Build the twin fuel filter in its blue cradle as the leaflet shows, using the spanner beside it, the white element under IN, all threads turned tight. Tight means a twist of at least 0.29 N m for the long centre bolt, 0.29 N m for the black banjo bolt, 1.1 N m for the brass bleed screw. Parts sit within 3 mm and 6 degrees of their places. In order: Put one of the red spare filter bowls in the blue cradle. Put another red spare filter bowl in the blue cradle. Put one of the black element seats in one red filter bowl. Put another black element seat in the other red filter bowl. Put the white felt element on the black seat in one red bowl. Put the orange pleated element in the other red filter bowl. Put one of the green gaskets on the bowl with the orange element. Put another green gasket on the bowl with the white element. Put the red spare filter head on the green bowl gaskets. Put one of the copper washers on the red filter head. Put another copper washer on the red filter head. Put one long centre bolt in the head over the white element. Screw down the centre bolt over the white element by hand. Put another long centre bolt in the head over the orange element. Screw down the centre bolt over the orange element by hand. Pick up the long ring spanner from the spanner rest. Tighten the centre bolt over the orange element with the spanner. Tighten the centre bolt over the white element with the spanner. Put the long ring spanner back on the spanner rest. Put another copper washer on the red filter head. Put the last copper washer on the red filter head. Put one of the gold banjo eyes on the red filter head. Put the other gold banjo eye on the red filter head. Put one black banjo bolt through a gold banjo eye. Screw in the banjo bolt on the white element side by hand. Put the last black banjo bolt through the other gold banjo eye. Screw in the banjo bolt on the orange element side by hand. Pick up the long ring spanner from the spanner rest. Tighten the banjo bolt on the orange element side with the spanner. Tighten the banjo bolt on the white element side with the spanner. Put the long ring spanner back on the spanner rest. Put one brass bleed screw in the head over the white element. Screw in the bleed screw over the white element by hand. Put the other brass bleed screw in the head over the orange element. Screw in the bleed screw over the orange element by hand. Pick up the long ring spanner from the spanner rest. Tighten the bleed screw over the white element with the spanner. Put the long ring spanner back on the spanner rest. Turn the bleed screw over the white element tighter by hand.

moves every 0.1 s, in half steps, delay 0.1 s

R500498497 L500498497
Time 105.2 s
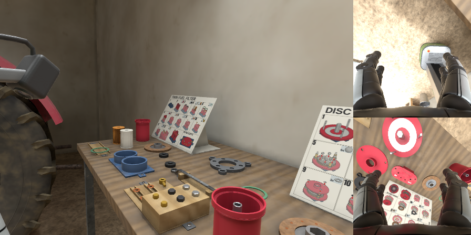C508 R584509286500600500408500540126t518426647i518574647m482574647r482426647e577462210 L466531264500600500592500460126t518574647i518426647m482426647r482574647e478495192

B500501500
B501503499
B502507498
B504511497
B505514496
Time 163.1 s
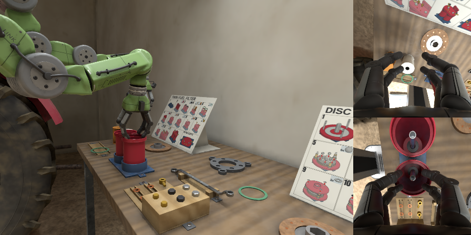C508 R459541435488598518584500555039t518473647i518527646m482532647r482468647e420496364 L453529526500600500575500434039t519527647i518473646m482473647r482527647e397472473

R499462498m500495499r500504499
Rr500505499
R499498498500500500500
hold
B499500500
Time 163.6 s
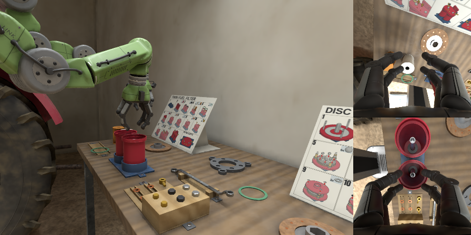C508 R459535435488598518584500554039t518473647i518527646m482528646r482471646e421494365 L453529526500600500575500434039t519527647i518473646m482473647r482527647e397472473

R499500498r500501500 B491502500
B476504500
B461507500
B451508500
B448509500
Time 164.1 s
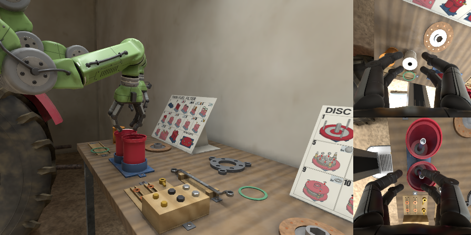C508 R443535428488598518584500555039t518473647i518527646m482528646r482472646e407494359 L438529519500600500575500434039t519527647i518473646m482473647r482527647e383472467

B452508500
B463507500
B480504500
hold
hold
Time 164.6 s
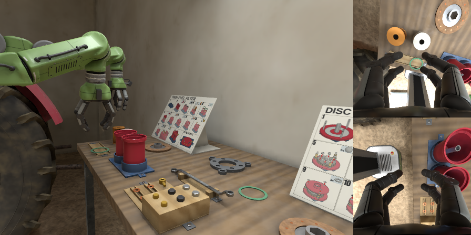C508 R430535423489598518584499555039t518473647i518527646m482528646r482472646e393494353 L424528513501600500575500434039t519527647i518473646m482473647r482527647e369472461

hold
hold
hold
hold
hold
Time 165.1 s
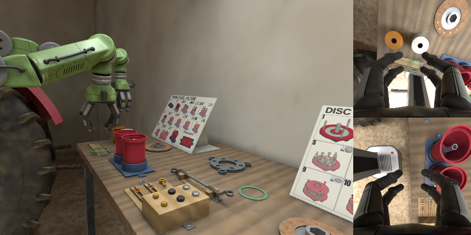C508 R431535423488598518584500555039t518473647i518527646m482528646r482472646e393494353 L425528514500600500575500434039t519527647i518473646m482473647r482527647e369472461

hold
hold
hold
L503508498500504500500t500502500i500497500m500497500r500503500
L504516495500508500500
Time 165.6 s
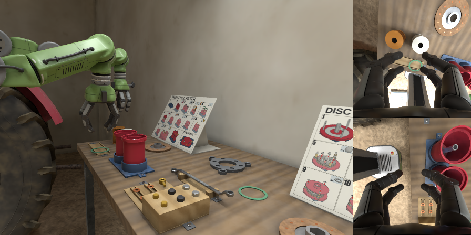C508 R432535424488598518584500555039t518473647i518527646m482528646r482472646e393494353 L426530514500600500574500433039t519528647i518473646m482473647r482528647e370472461

L505522494500510500500t500505500i500495500m500495500r500505500
L508522494502510499500t500502500i500498500m500498500r500502500
L512524496502510499500t500505500i500495500m500495500r500505500
L512524499500512500500t500502500i500498500m500498500r500502500
L510524497500512500500t500505500i500495500m500494500r500505500
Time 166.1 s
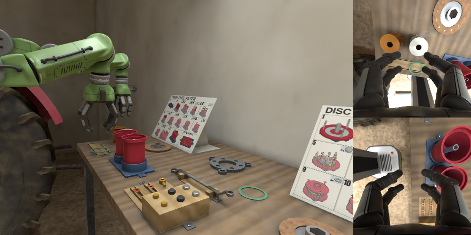C508 R431535424488598518584500555039t518473647i518527646m482528646r482472646e393494353 L429536513499600500567500426050t519533647i518467646m482467647r482533647e372474462

L510522497502510499500t500502500i500498501m500498500r500502500
L508524497502510499500t500506500i500494501m500494500r500506500
L508522497502510499500t500502500i500498500m500498500r500502500
L509522496500510500500t500506500i500494500m500494500r500506500
L509522496500510500500t500502500i500498500m500498500r500502500
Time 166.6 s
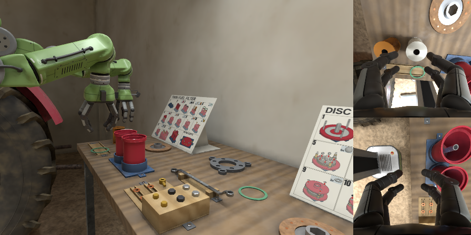C508 R431535423488598518584500555039t518473647i518527646m482528646r482472646e393494353 L431543513499600500560500420060t519538647i518462647m482462647r482538647e374476462

L510522497500510500500t500506500i500494500m500494500r500506500
L510522497502510499500
L506512498r500504500
hold
L498498497500500500500
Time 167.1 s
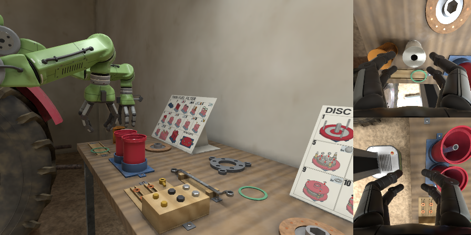C508 R432535424488598518584500555039t518473647i518527646m482528646r482472646e393494353 L434547513500600500555500416071t519544647i518457647m482457647r482543647e375476463

hold
hold
L500518493
L502538489
L500544490
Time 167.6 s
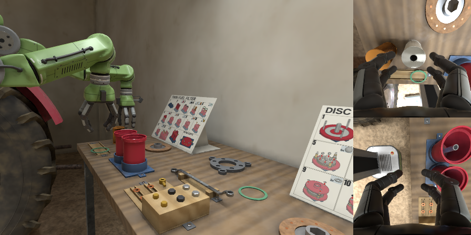C508 R431535424488598518584500555039t518473647i518527646m482528646r482472646e393494353 L434552512499600500555500416071t519544647i518457647m482457647r482543647e376477463

L499536496
L498522497
hold
hold
Lt500497500i500503500m500503500r500497500
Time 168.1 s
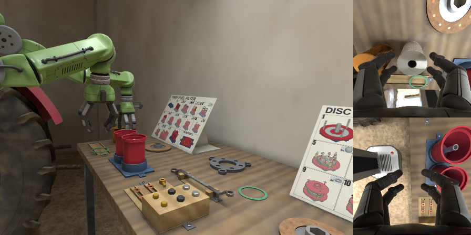C508 R431535424488598518584500555039t518473647i518527646m482528646r482472646e393494353 L434557512499600500555500416071t519544647i518457647m482457647r482543647e376479463

Lt500495500i500505500m500505500r500495500
hold
Lt500495500i500505500m500505500r500495500
Lt500495500i500505500m500505500r500495500
Lt500495500i500505500m500505500r500495500
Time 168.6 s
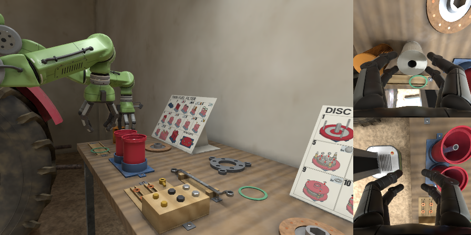C508 R432535424488598518584500555039t518473647i518527646m482528646r482472646e393494353 L434557512500600500555500416059t519537647i518463647m482463647r482537647e376479463

Lt500495500i500505500m500505500r500495500
Lt500495500i500505500m500505500r500495500
Lt500499500i500501500m500501500r500495500
Lt500497499i500504499m500504499r500497499
Lt500494498i500509498m500509498r500492498
Lt500493499i500510498m500510498r500491498
L499496498
L499482498t500494499
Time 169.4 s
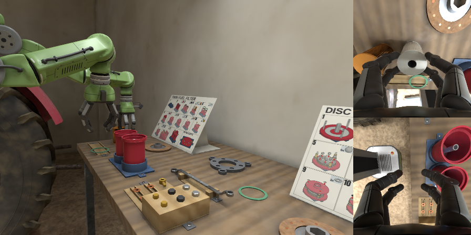C508 R432535424488598518584500555039t518473647i518527646m482528646r482472646e393494353 L434557512500600500555500416051t519533647i518466647m482467647r482533646e376479463

L499468498
L499452498
L498448497
L499462498
hold
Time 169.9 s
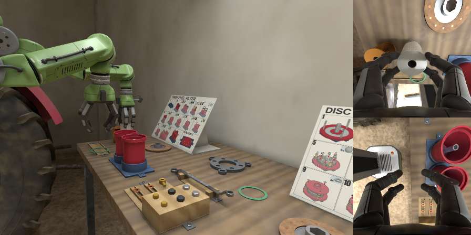C508 R431535423488598518584500555039t518473647i518527646m482528646r482472646e393494353 L434547512500600500555500416051t519533647i518466647m482466647r482533646e375476462

L499496498
hold
R504498492 L499492496
R530494467497506500500 L500458490e499498496
R559492439493514498500e506496498 L503422480e497486490
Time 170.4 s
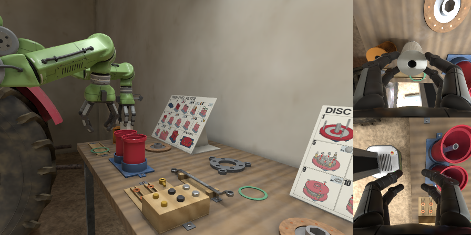C508 R436535419489598517585501552039t518473647i518527646m482528646r482472646e393494353 L434541511500600500555500416051t519533647i518466647m482466647r482533646e375476461

R575490424490516497500 L507410462
R580490420490516497500 L511420442
R580490420490516497500 L515438424
R579490421492516496500 L519452411
R579490421492516496500 L519466406
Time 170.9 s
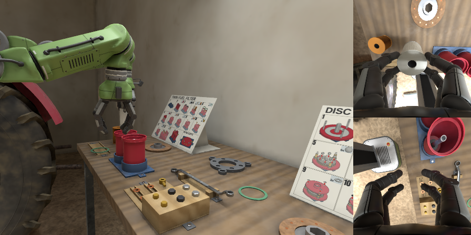C508 R455533401492599512591502540039t518473647i518527646m482528646r482472646e398491351 L437525496500600501555501416051t519533647i518466647m482466647r482533646e373472453

R579492421489516496500 L520474403
R580490423489516496500 L520478403
R578490424491516494500 L520480403
R579490421491516494500 L520482403
R579490421491516494500 L519488406e504498465
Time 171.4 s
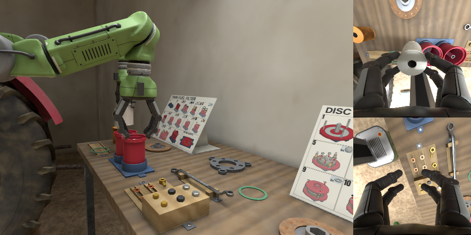C508 R476531380496600505596502526039t518473647i518527646m482528646r482472646e408488351 L443520471500600501555501416051t519533647i518466647m482466647r482533646e372469442

R577488423491516494500 L515500414
R572488429491516494500 L512514426
R545492457 L507512455
R515496484498504497500 L501504484499500498500
hold
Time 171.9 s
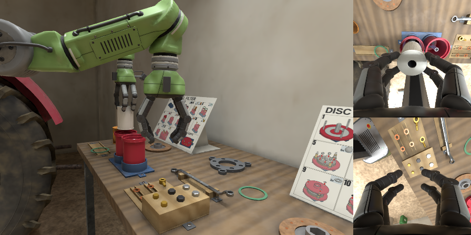C508 R490529366499600501599501516039t518473647i518527646m482528646r482472646e418486350 L447521456500600501555501416051t519533647i518466647m482467647r482533646e372470436

hold
hold
hold
R497500500 L498500501
R496500501 L497500502
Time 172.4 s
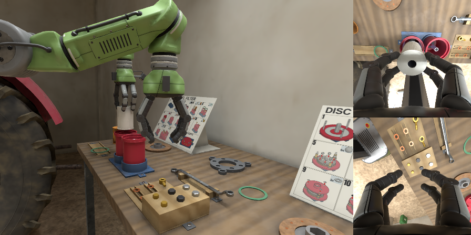C508 R490529366500600500599500516039t518473647i518527646m482528646r482472646e417486350 L446521456500600500555500416051t519533647i518466647m482466647r482533646e372470436

hold
hold
hold
L497514500
L497530500
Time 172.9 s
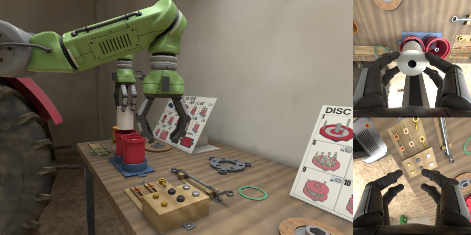C508 R490529366500600500599500516039t518473647i518527646m482528646r482472646e417486350 L446524456500600500555500416051t519533647i518466647m482466647r482533646e372471436

L497532500
L498526501
L498532501
L497544500
L497552500
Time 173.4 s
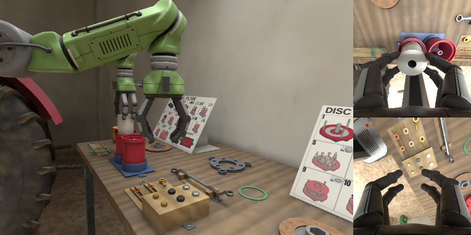C508 R490529366500600500599500516039t518473647i518527646m482528646r482472646e417486350 L446532456500600500555500416051t519533647i518466647m482467647r482533646e372475436

L497552500
L497544500
L497534500
L497518500
hold
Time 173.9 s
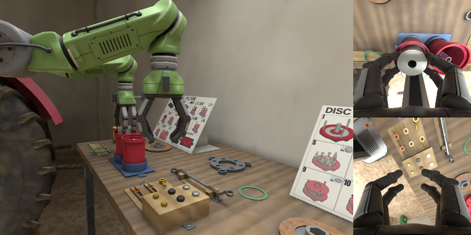C508 R490529367500600500599500516039t518473647i518527646m482528646r482472646e417486350 L446543456500600500555500416051t519533647i518466647m482466647r482533646e371479436

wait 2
Lt500496499i500507499m500507499r500494499
Lt500499500i500502500m500502500r500498500
Lt500501500i500499500m500499500r500501500
Lt500501500r500501500
Lt500502500i500498500m500498500r500502500
Lt500502500i500497500m500497500r500502500
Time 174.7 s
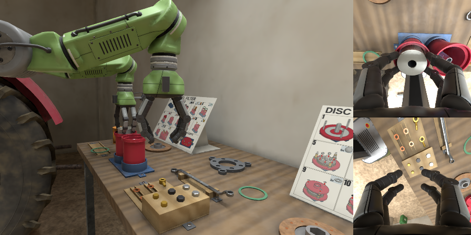C508 R490529367500600500599500516039t518473647i518527646m482528646r482472646e417486350 L446543456500600500555500416055t519535647i518465647m482465647r482535647e371479436

Lt500506500i500494500m500494500r500506500
Li500495500
hold
hold
L497496500
L497484500r500501500
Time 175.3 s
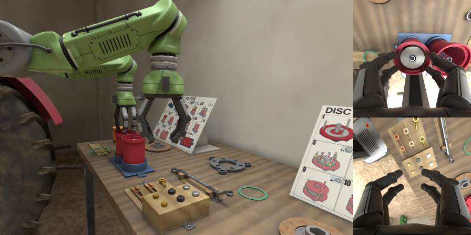C508 R490529366500600500599500516039t518473647i518527646m482528646r482472646e417486350 L446543456500600500555500416065t519541647i518459647m482459647r482540647e371479436

L497468500
L497452500e506486501
L497446500e507484502
L497462500
hold
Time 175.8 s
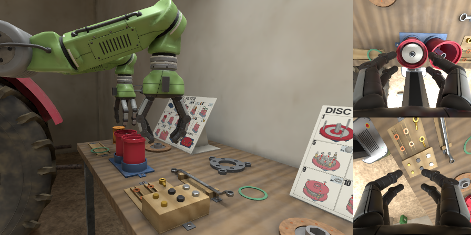C508 R490529366500600500599500516039t518473647i518527646m482528646r482472646e417486350 L446533456501600500555500416066t519541647i518459647m482459647r482541647e371476436

hold
hold
L482506543i500499500
L465514586t500501500m500499500r500501500
L456520605
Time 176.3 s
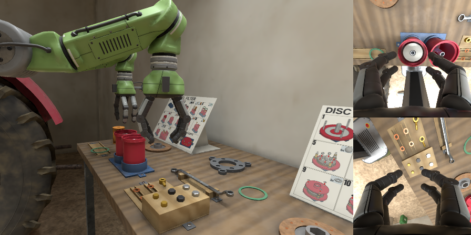C508 R490529366500600500599500516039t518473647i518527646m482528646r482472646e417486350 L444533462500600500555500416066t519541647i518459647m482459647r482541647e370477439

R497496502 L456520605i500499500
L458518604i500499500m500499500r500501500
L458518601t500501500m500499500r500501500
L458518601i500499500e498512544
Re497482500 L458518601i500499500m500499500r500501500e499512526
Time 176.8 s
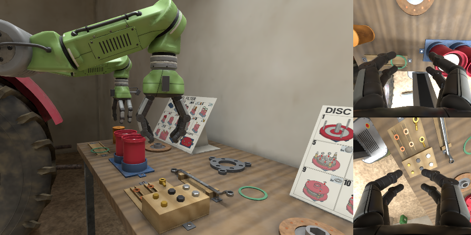C508 R490529367500600500599500516039t518473647i518527646m482528646r482472646e417486350 L434539489500600499555499416068t519542647i518458647m482458647r482542647e368479450

L457518602m500499500r500501500e501504549
L458516604t500501500i500498500m500498500r500502500e502492553
Re503502500 L457520602e505494556
L459516603t500501500
L460516600
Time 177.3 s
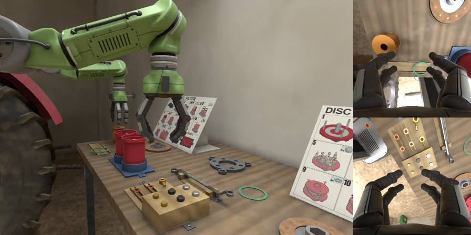C508 R490529367500600500599500516039t518473647i518527646m482528646r482472646e416484350 L422545519500600499555499416071t519543647i518457647m482456647r482543647e368478464

L461516594
L474508559
hold
L499498498
hold
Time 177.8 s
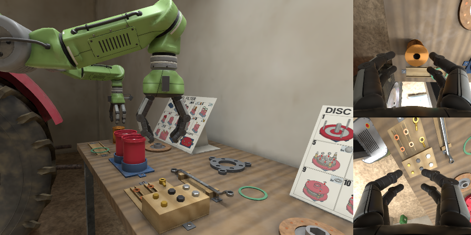C508 R490529367500600500599500516039t518473647i518527646m482528646r482472646e416484350 L417547533500600499555499416071t519543647i518456647m482456647r482544647e369475473

L501500494
L509518488
L512536483
L509544486
L502540493
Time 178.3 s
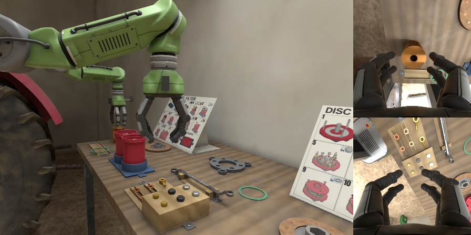C508 R490529367500600500599500516039t518473647i518527646m482528646r482472646e416484350 L419552530500600500555500416071t519543647i518456647m482456647r482544647e370477472

L499522496
L498506497
hold
Lt500497500i500503500m500503500r500497500
Lt500495500i500505500m500505500r500495500
